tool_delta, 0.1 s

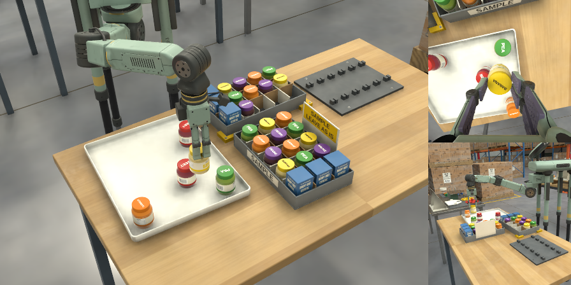R -75 834 1016, 0 100 -1, 29 -1 -96, 46. Base. Camera 1009, -3 63 78, 100 4 0

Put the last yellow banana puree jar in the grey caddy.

R534466494501499467492 B500500500
